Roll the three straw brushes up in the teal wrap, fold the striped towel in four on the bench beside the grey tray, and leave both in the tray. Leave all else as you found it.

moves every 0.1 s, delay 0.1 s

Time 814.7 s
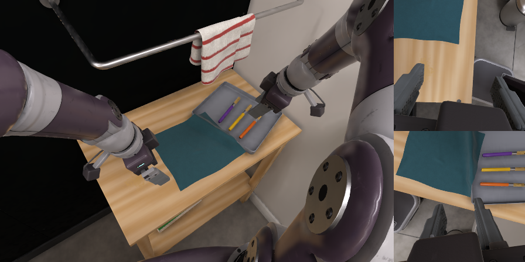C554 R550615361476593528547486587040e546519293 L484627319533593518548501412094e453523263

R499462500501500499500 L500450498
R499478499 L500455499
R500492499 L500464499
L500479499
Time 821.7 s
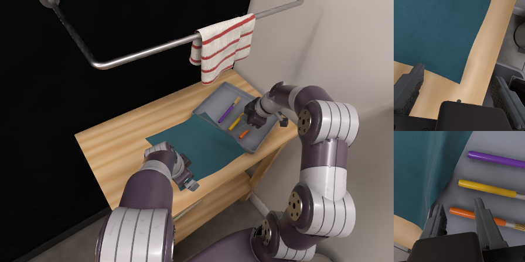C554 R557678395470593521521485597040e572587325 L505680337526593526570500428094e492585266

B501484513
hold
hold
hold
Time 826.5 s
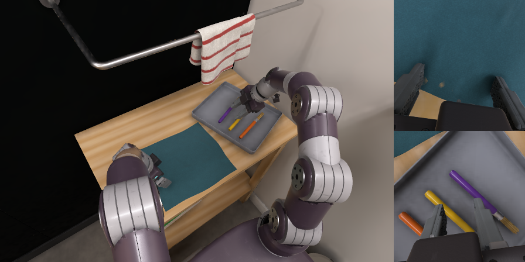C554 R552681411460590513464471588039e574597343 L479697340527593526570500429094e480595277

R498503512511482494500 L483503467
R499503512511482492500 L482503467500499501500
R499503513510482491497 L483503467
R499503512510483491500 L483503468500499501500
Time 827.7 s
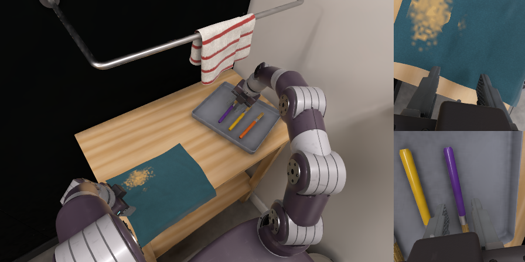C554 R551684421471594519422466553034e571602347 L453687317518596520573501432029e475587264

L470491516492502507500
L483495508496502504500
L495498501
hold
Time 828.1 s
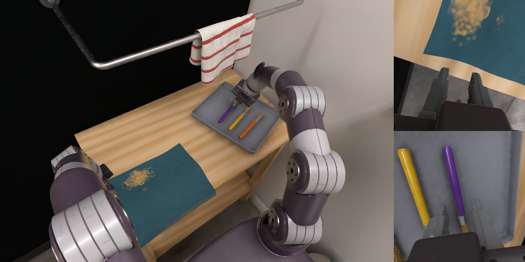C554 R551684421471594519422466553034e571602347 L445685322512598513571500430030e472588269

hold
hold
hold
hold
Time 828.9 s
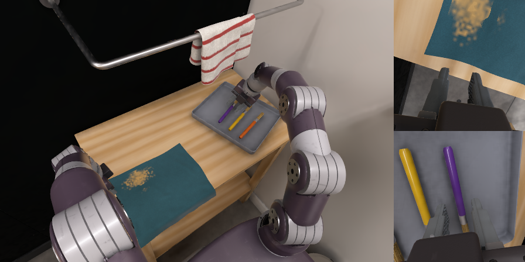C554 R551684421471594519422466553034e571602347 L445685322512598513571500430030e472588269

R493508495498500497500
R487516492497499494496
R487520494497499494500 L499500499
R491519498
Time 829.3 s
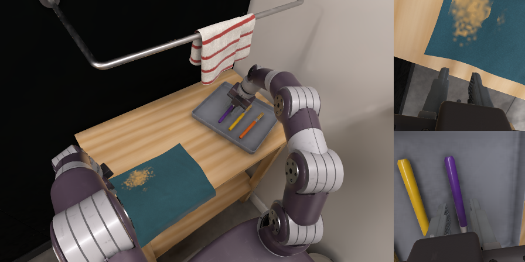C554 R547690419477596515420473553030e567604349 L445685322512598513571500430030e472589269

R496511499499500499500
hold
hold
R500499499
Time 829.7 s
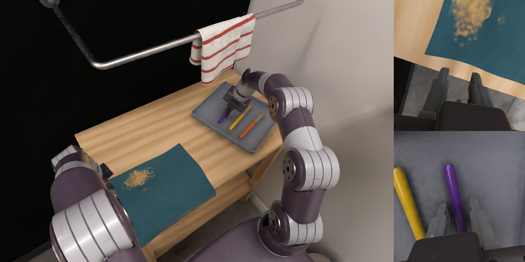C554 R546693419478597514420474553030e567606350 L445685322512598513571500430030e472589269

hold
R500502499
R500504499
R500505499
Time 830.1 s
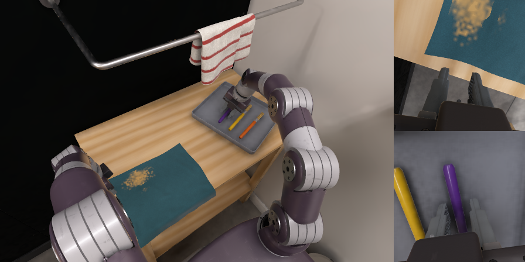C554 R546694419478597514420474553030e566607350 L445685322512598513571500430030e472589269

R500499499
hold
hold
hold
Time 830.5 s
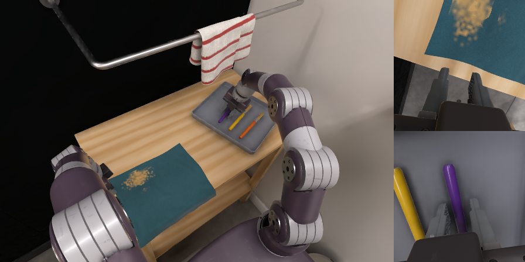C554 R546694420478597514420474553030e566607350 L445685322512598513571500430030e472589269

hold
hold
R500500499500500500480
hold
hold
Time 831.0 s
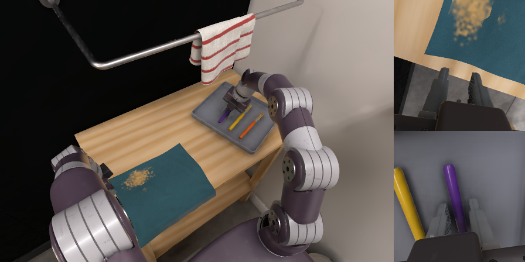C554 R546694419478597514420474553014e566607350 L445685322512598513571500430030e472589269

R500500499
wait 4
R500488495502500501500
R498477489504500502500
R489473481505503503500
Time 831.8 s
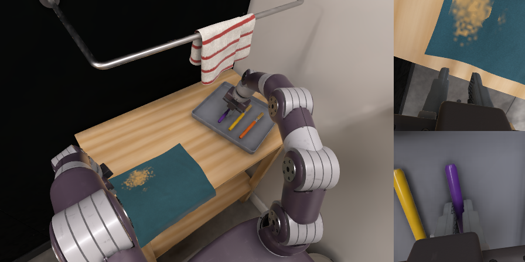C554 R546692418477596516420472553014e567603346 L445685323512598513571500430030e472589269

R479478472503507502500
R471486467501509501500
R465493465500511501500
R463497464500511502500
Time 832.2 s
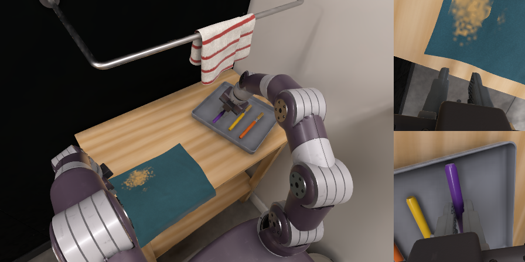C554 R536684407477595523427468560014e562594334 L445685322512598513571500430030e472589269

R464497463501511502500
R463497462500510502500
R463498462499509502500
R463500462498507502500
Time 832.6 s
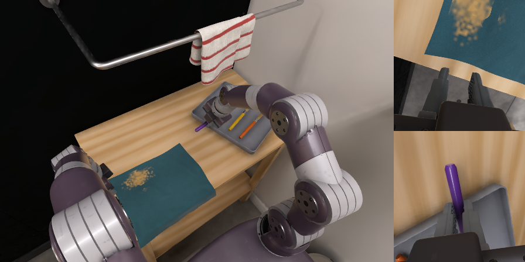C554 R520683392479594528438465571014e556589324 L445685322512598513571500430030e472589269

R463501462496506502500
R463502461495504501500
R463503461494503499500
R464504461493502498500
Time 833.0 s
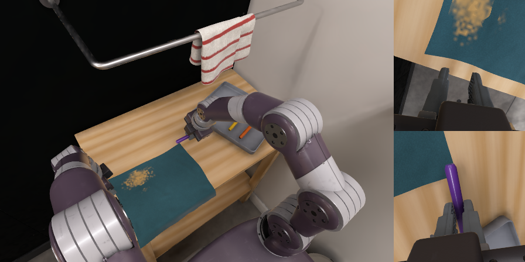C554 R503684376481595525445468577014e549588318 L445685322512598513571500430030e472589269

R464504462493501497500
R465505462493500496500
R465506461493500495500
R464506461493500494500
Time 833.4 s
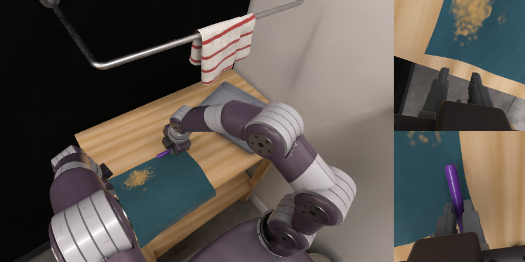C554 R487686360486598516445479581014e539591316 L444685322512598513571500430030e472589269

R466507463494500494500
R473511471495500495500
R481514479496500496500
R489515489496500497500
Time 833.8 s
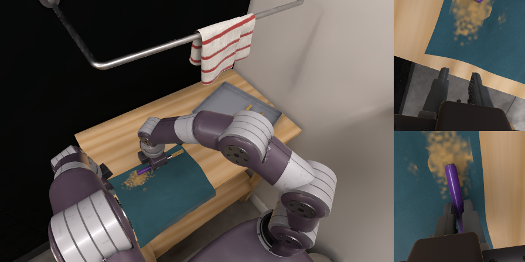C554 R473691346496600507444491582014e528597315 L444685322512598513571500430030e472589269

R494515494
R498511498
R500505499500500500510
R501503499499500499507
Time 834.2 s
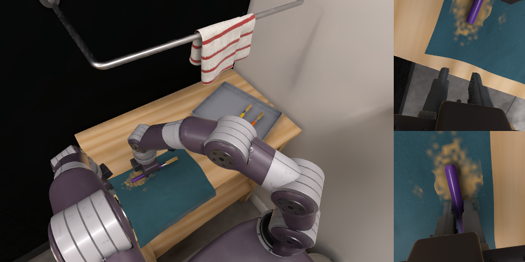C554 R471695344497600505444494583014e525600316 L444685322512598513571500430030e472589269

hold
hold
hold
hold
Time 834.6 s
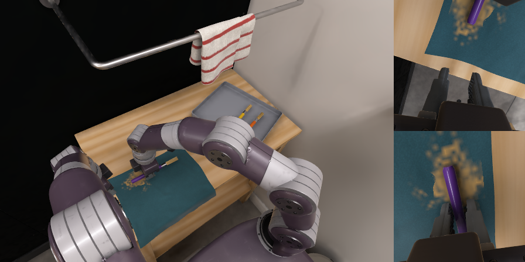C554 R471696344498600504444495583021e524601316 L444685322512598513571500430030e472589269

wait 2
R502499500
hold
R502499500
hold
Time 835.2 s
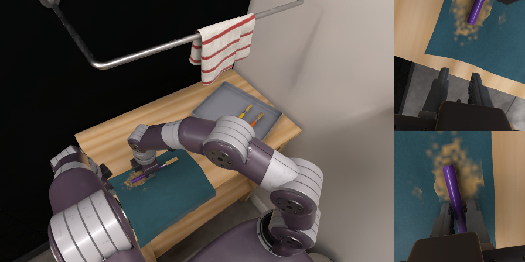C554 R471696344498600504444495583021e524600316 L444685322512598513571500430030e472589269

hold
R504487503
R510475507500499501503
R521475516501497502500
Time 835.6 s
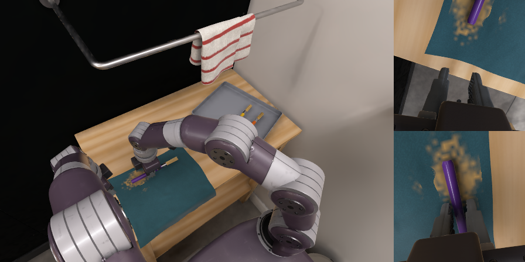C554 R473691346497600504443495582024e527597316 L444685322512598513571500430030e472589269

R532481525501496501500
R538488531501495501500
R541493533501495502505
R541495533502495501500
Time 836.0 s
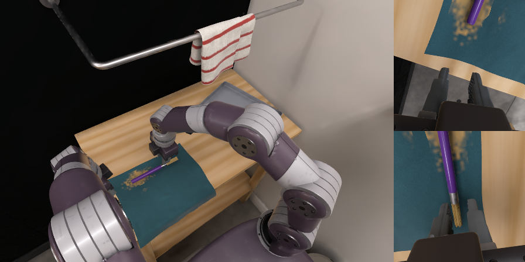C554 R491685360493600506437491577029e538591319 L444685322512598513571500430030e472589269

R542494533502495501503
R542495533502496501500
R543497534503496501500
R542498533502496500500
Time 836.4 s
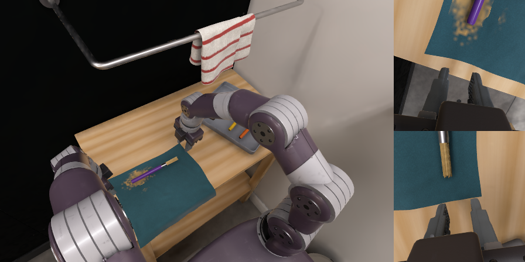C554 R507684372491599508433488573032e548588323 L445685322512598513571500430030e472589269

R542497533502497500500
R542498534502497500500e518504511 Le500499500
R543499533502497500503
R544500533502497500500
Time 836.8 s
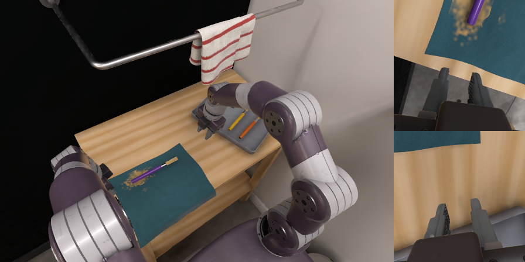C554 R525683386489599509430486570035e556590328 L445685322512598513571500430030e472588269

R543500533502497500500
R543501533501496500500
R542501533501496500500
R542502532502496500500
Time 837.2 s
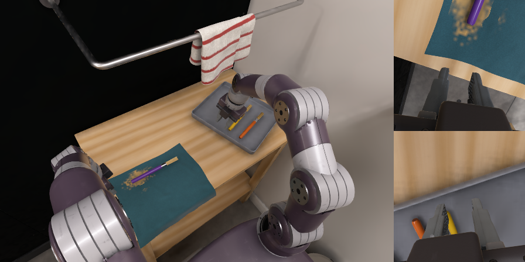C554 R546684401487599509425484565035e564592336 L445685322512598513571500430030e472588269

R542502532502495500500
R537501528502495500500
R530501522502496500500
R517500512
